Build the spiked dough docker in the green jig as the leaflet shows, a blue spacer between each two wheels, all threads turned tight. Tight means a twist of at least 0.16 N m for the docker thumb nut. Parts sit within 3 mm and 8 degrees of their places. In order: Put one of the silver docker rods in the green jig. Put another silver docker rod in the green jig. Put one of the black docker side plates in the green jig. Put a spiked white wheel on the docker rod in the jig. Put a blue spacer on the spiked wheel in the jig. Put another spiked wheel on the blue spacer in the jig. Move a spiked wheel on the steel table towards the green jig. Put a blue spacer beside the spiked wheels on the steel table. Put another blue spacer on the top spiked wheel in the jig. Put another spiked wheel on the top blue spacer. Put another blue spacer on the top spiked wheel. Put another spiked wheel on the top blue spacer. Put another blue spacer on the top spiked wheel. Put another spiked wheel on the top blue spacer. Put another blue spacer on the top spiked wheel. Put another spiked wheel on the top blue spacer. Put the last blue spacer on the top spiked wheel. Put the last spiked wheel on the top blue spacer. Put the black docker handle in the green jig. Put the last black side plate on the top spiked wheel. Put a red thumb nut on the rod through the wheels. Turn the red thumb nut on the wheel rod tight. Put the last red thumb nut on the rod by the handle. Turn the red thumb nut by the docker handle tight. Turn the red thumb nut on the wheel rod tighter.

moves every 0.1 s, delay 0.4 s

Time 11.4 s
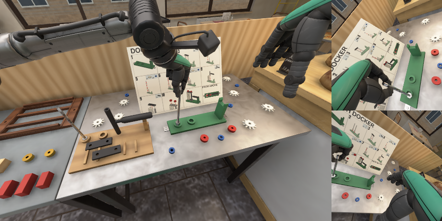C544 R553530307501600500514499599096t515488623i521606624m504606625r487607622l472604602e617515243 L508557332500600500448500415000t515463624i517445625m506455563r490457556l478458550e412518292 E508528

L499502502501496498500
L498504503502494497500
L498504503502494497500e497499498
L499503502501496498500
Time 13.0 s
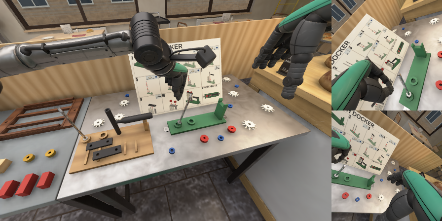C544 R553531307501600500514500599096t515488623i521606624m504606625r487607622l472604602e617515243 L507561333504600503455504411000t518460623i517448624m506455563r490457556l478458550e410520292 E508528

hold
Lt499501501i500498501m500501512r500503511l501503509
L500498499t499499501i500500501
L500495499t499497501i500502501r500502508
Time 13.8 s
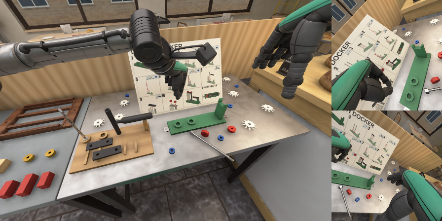C544 R553531307501600500514499599096t515488623i521606624m504606625r487607622l472604602e617515243 L508560333504600503455504411000t515460625i516447626m506456574r490460566l479461559e411520292 E508528

Lm500500497r500500497l500500498
Lm500500497r500499498l500499498
Lt500497499i500502500
Lt500509501i499488502m500501500
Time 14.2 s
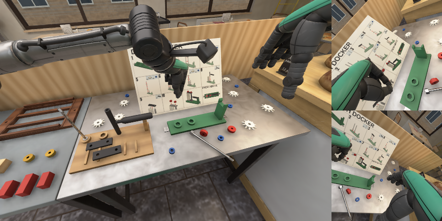C544 R553531307501600500514499599096t515488623i521606624m504606625r487607622l472604602e617515243 L508559333504600503455504411000t515459625i516447626m506456571r490460563l479461557e411520292 E508528

Lt499528503i498473503m500500502r500500501l500500501
Lt501539501i498458500m500500504r500500502l500500502
Lt501542497i500459496m500500505l500500503
Lt500528496m500500502r500500502
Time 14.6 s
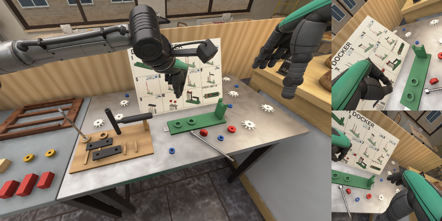C544 R553531307501600500514499599096t515488623i521606624m504606625r487607622l472604602e617515243 L508559333504600503455504411000t515460625i516446626m506456569r490459561l479460555e411520292 E508528

Lt500516496i501485496m500500502r500500502l500500502
Li500491497r500500502
Ll500501501
Lt500501500
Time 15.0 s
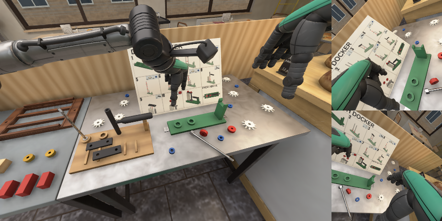C544 R553531307501600500514499599096t515488623i521606624m504606625r487607622l472604602e617515243 L508559333504600503455504411061t515506625i515403626m506457574r490459564l479460558e411520292 E508528

hold
hold
hold
L507506494501502502500t500497501i500502501
L514513488502504504500t500492501i500508500
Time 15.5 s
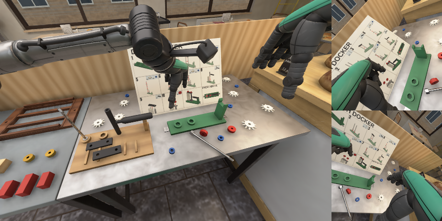C544 R553531307501600500514499599096t515488623i521606624m504606625r487607622l472604602e617515243 L508559333504600503455504411070t515513623i516398625m506457575r490459565l478461559e411520292 E508528

L523521481503506506500t500489501i500511500
L528526476503508507500t500488500i500510495
L532530473503509507500t500490497i500511488e534502512
L532531472504509508500t500489491i501512483e537501511
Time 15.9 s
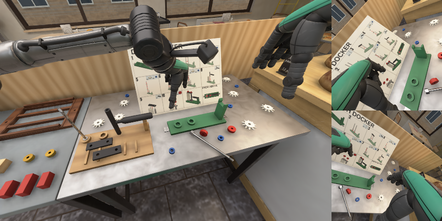C544 R553531307501600500514499599096t515488623i521606624m504606625r487607622l472604602e618515243 L510561332502600504453504412068t515511623i516400625m506457575r490459565l478461559e413520293 E508528

L533531472504509508500t500487483i500510487e540503510
L532531472504509507500i501510494e541506508
L528532476504508507500t501490491i501510499e538508506
L522531481503507506500t501490497i501505500e533508503
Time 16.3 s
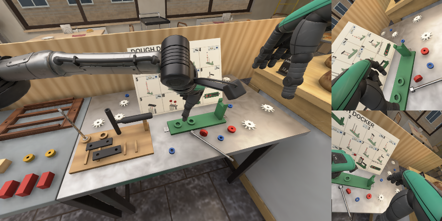C544 R553531307501600500514500599096t515488623i521606624m504606625r487607622l472604602e617515243 L521572322493599508443503418043t516495623i516417617m506457575r490459565l478461559e427521298 E508528

L513529488t501490499i500504500
L506525494501502500500t500500499i500502499m500500499
L502516498t500504500i500502500
L500505499500500500500t500500501
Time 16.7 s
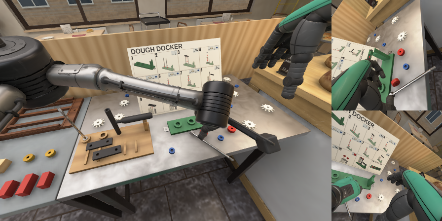C544 R553531307501600500514500599096t515488623i521606624m504606625r487607622l472604602e617515243 L533586311483597516433500426023t516481607i517431608m506457575r490459565l478461559e443523301 E508528

L500500500t500497500
Lt500495500m500500501
L500501500t500499499i500502499
L500508501t500498500i500501500
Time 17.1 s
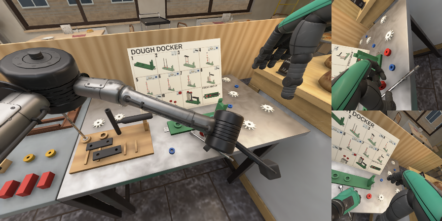C544 R553531307501600500514500599096t515488623i521606624m504606625r487607622l472604602e617515243 L536595309482597517431500428019t517479606i517433607m506457574r490459565l478461559e446527301 E508528

L500516503i500502500m500500499
L500518502t501496499i501503499m500500497r500500498l501500498
L500514501t501499500i500499500m499500500r500500501l501500500
L500508500m500500501l500500501
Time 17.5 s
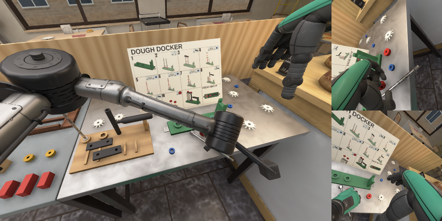C544 R553531307501600500514499599096t515488623i521606624m504606625r487607622l472604602e617515243 L536595309482597517431500427014t517474606i517434607m507457574r490459565l478461559e446528301 E508528

hold
hold
hold
L500501499
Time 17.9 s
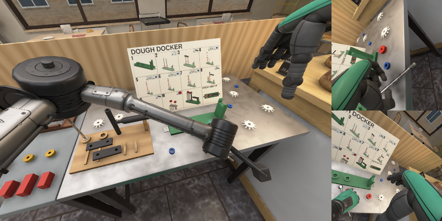C544 R553531307501600500514500599096t515488623i521606624m504606625r487607622l472604602e617515243 L536602310482597517431500427011t518472606i518435607m506457573r490460565l479461559e447532301 E508528

L500503500500499500500
L500505500
hold
hold
L500500500
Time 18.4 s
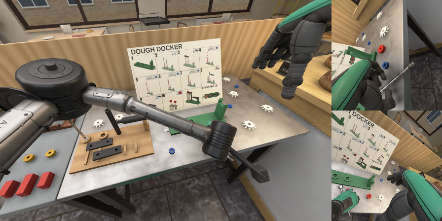C544 R553531307501600500514499599096t515488623i521606624m504606625r487607622l472604602e617515243 L536603310482597517432500427012t518472606i517433607m507457574r490459566l478461560e447532301 E508528

hold
Lt500498500i500501500
Lt500495500i501505500
hold
Li501505500
Li500505500
Lt500499500i500505500
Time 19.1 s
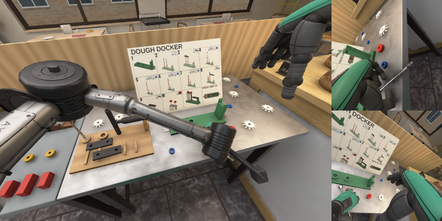C544 R553531307501600500514499599096t515488623i521606624m504606625r487607622l472604602e617515243 L536604310482597517432500427011t518471606i518434608m507457574r490459566l478461560e447533301 E508528

Lt500498500i500505500
Lt500497500i501505500
Lt500497500i501505500
Lt500497500i501505500
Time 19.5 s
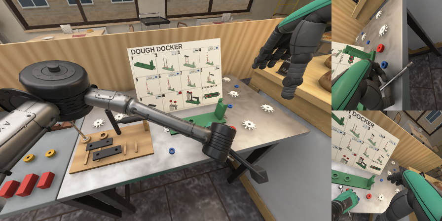C544 R553531307501600500514499599096t515488623i521606624m504606625r487607622l472604602e617515243 L536604310482597517432500427003t518467606i518441608m507457574r490459566l478461560e447533301 E508528

Lt500500499i500501499r500500499
Lt500497497i500503497m500500498r500500498l500500498
Lt501495496i501505496m500500497r500500497l501500497
Lm500500497r500500497
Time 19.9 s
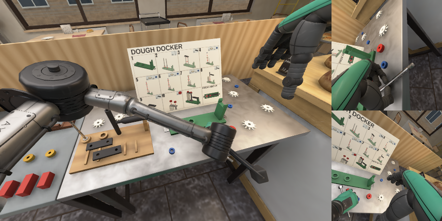C544 R553531307501600500514499599096t515488623i521606624m504606625r487607622l472604602e617515243 L536604310482597517432500427000t518465607i519446609m507457574r490459566l478461560e447533301 E508528

Lt501494498i501506497m500500497r500500497l501499497
Lm500500497r500500497
Lm500500497r500500497l500500498
Lm500500497r500500497l500500498
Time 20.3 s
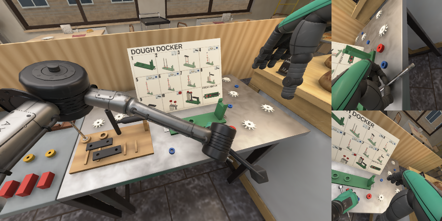C544 R553531307501600500514500599096t515488623i521606624m504606625r487607622l472604602e617515243 L536604310482597517432500427000t518464605i519446607m507457571r490459563l479461557e447533301 E508528

L500493500e499493500
L500485500m500500497r499499497l500499498
L500476499
L500471499
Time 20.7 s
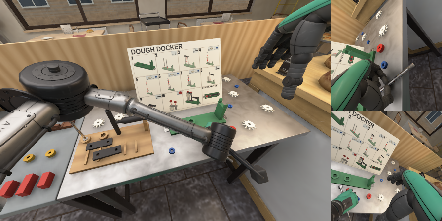C544 R553531307501600500514499599096t515488623i521606624m504606625r487607622l472604602e617515243 L536604310482597517432500427000t518464606i519446608m507457568r491460560l479460554e447533301 E508528

L500472500m500499498r500499499l500499499
L500477500
L499486500e498491499
Lm500499499r500499499l500499499e500493499
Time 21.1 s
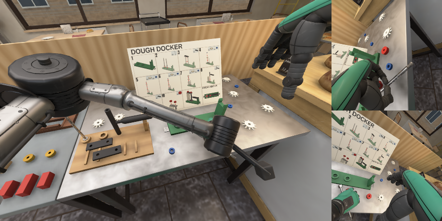C544 R553531307501600500514499599096t515488623i521606624m504606625r487607622l472604602e617515243 L536595310482597517432500427000t518464606i519446608m507456565r490459557l478459552e446528301 E508528

L500499499
hold
L500499500
L500498500499500499500
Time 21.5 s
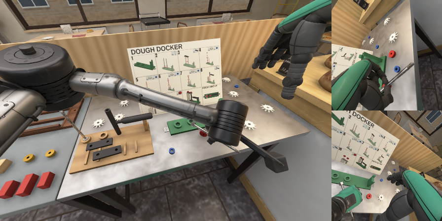C544 R553531307501600500514499599096t515488623i521606624m504606625r487607622l472604602e617515243 L536589310482597517432500427000t518464606i519446608m507455563r490458556l478458551e445524301 E508528

L500498500498500497500
L500497500497499495500
L499496501496499493500
L499494502494499490500
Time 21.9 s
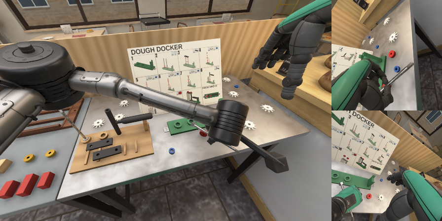C544 R553531307501600500514500599096t515488623i521606624m504606625r487607622l472604602e617515243 L536589310482597516432500427000t518464606i519446608m507455562r490457556l478458551e445524301 E508528

L499492502492498487500
L500491501490497485500
L500491501489497484500
L499491502490498484500
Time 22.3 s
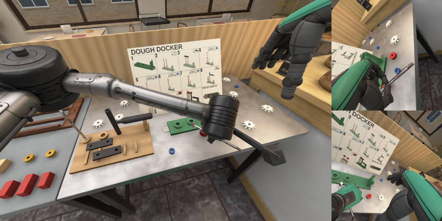C544 R553531307500600500514499599096t515488623i521606624m504606625r487607622l472604602e617515243 L536588310492599510433502426000t518464606i519446608m507455562r490457556l478458551e439527301 E508528

L499492502490498484500e475512495
L500492502490497484500e477511495
L500492501489497484500
L499492501489498484500
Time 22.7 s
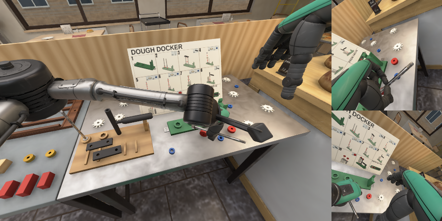C544 R553531307500600500514499599096t515488623i521606624m504606625r487607622l472604602e617515243 L537584310515599495437506423000t518464606i519446608m507455562r490457556l478458551e429532300 E508528

L499492502490498484500
L500493502490497484500
L500494501490497484500
L500493501490497484500
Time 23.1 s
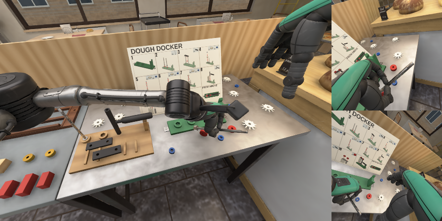C544 R553531307500600500514499599096t515488623i521606624m504606625r487607622l472604602e617515243 L538580310537591481441508419000t518464606i519446608m507455562r490457556l478458551e419537297 E508528

L500493501490498484500t500495498i501507496
L500494501489498484500e488512492
L499495502489497484500e490513491
L500495501490497484500e491516491
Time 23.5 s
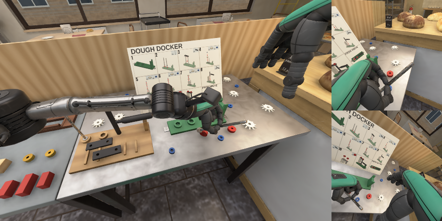C544 R553531307500600500514499599096t515488623i521606624m504606625r487607622l472604602e617515243 L539577311558576471447509416000t518464606i519446608m507455562r490457556l478458551e413545294 E508528

L500497501490497484500
L501498501490498484500
L502497501490498484500
L504498500490497484500
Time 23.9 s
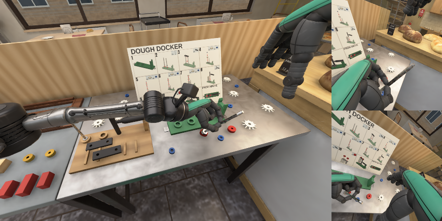C544 R553531307501600500514499599096t515488623i521606624m504606625r487607622l472604602e617515243 L540574311575556463452507413000t518464606i519447608m507455562r490457556l478458551e408551290 E508528

L506498501489497484500
L507499501489497484500
L508499501490498484500
L506501501492498487500
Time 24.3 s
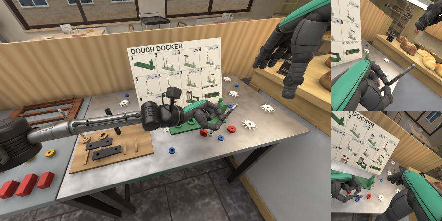C544 R553531307501600500514499599096t515488623i521606624m504606625r487607622l472604602e617515243 L541572311586531460456505410000t517464606i519447608m507455562r490457556l478458551e407560286 E508528

L505501500494498490500
hold
L501500499499499498500
hold
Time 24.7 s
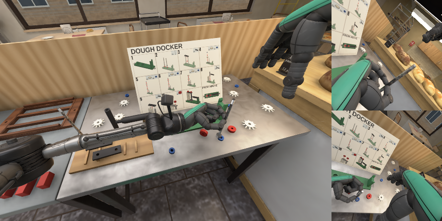C544 R553531307501600500514500599096t515488623i521606624m504606625r487607622l472604602e617515243 L544571311591506460460501408000t517464606i519447608m507455562r490457556l478458551e411570282 E508528

hold
hold
Ri499500500m500496500
Ri497500500m500476497r500484501l500495502 L500499500
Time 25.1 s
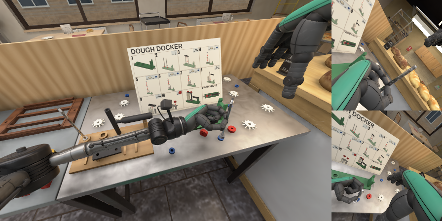C544 R553531307501600500514499599096t515488623i521606624m504606625r487607622l472604602e617515243 L545572311592500461461500408000t517464606i519447608m507455562r490457556l478458551e412575280 E508528

Ri496500500m501450480r500456492l502471507
Ri495500500m502446456r502439465l506443491
Rm502467457r503454448l507443463
Rm501489475l504469455
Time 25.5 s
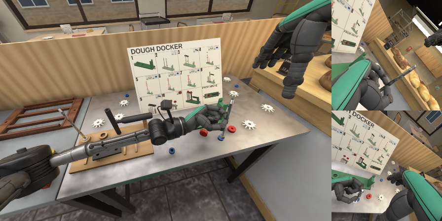C544 R553531307501600500514500599096t515488623i520606624m504598625r487602622l472603603e617515243 L545572311592500461461500408000t517464606i519447608m507455562r490457556l478458551e412575280 E508528

Rl500493469
Rm500499495l500500490
Rr500501496l501500495
Rr500501496l501501497
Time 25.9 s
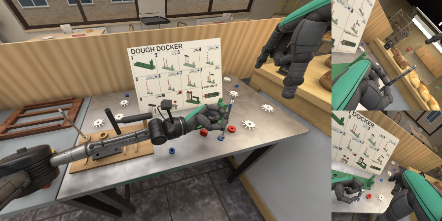C544 R553531307501600500514499599072t515488623i515605624m506544579r490540574l479538573e617515243 L545571311592500461461500408000t517464606i519447608m507455562r490457556l478458551e412575280 E508528

Rr500500498l500500498
Rr500500499l500500499
Rt500501500i500496501
R497502501500497500500t500506502i500488502
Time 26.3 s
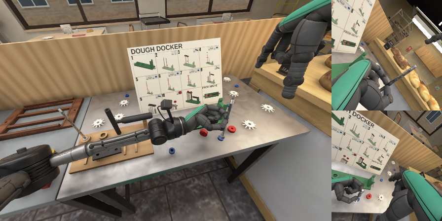C544 R553531307501600500514499599072t515488623i515605624m506544574r490540567l479539560e617515243 L545571311592500461461500408000t517464606i519447608m507455562r490457556l478458551e412575280 E508528

R494504504500493500500t500511501i500483501
R490507506500489500500t500515501i500486501l500500501 Lt502495499i502507495
R488509508500486501500i500489500
R488513508500485501500t500510500i500488500
R489516507500486501500t500511500i500489500
R491519505500490500500t500511500i500488500
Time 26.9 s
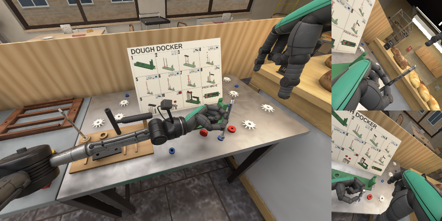C544 R551532308501600500508500600055t515497625i515590625m506543574r490540566l479539559e617516244 L545571311592500461461500408000t517464606i519447608m507455562r490457556l478458551e412575280 E508528

R494522503t500510500i500495500
R497517501t500509500i500495500
R499508500t500506500
Rt501510498i502484497m500500499r500500499l500500499
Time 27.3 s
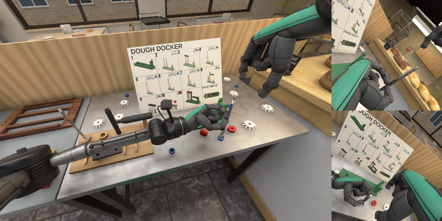C544 R546538312500600500487500599034t515511625i515576626m506543574r490540566l478539560e617520245 L545571311592500461461500408000t518464607i521447608m507455562r490457556l478458551e412575280 E508528

Rt500502500i500499500m500500501r499500500
Rt499501500m500500501r499500500
Rt499499501r500500501l501500500 L500500500499500502500
Ri499502500 L501499500498500506500
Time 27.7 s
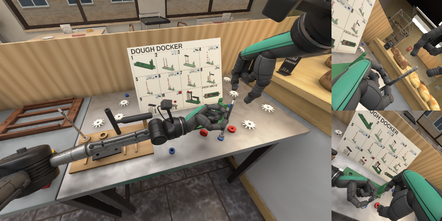C544 R545544312500600500485500599021t515521625i515570626m506543574r490540566l478539560e618521245 L545571311592500461461500408000t518464607i521447608m507455562r490457556l478458551e412575280 E508528

Rt500501500 L501498500497500508500
L500498500498501507500
L500499500499500505500
hold
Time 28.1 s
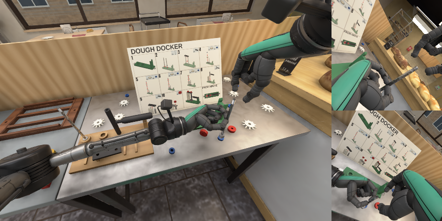C544 R545544312500600500485500599018t515524625i515569626m506543575r490540566l479539559e618521245 L545572311592502461461498408000t518464607i521447608m507455562r490457556l478458551e412575280 E508528

hold
L500499500
hold
R501505500
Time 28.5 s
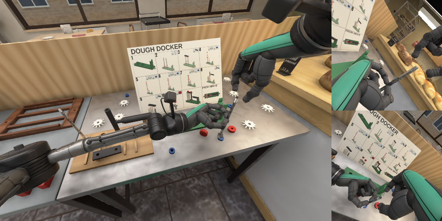C544 R545544312500600500485500599017t515524625i515569625m506543575r490540567l479539559e618521245 L545572312592509461462492408000t518464607i521447608m507455562r490457556l478458551e412574281 E508528

R501514501
R501520501e503506496
R500521501e504505495
R500518500
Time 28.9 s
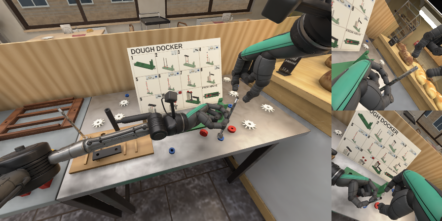C544 R545544312500600500485500599017t515524625i515569625m506543575r490540567l479539559e618522245 L545572312592509461462493408000t518464607i521447608m507455562r490457556l478458551e412574281 E508528

R500515500
R500508500
R500503499
hold
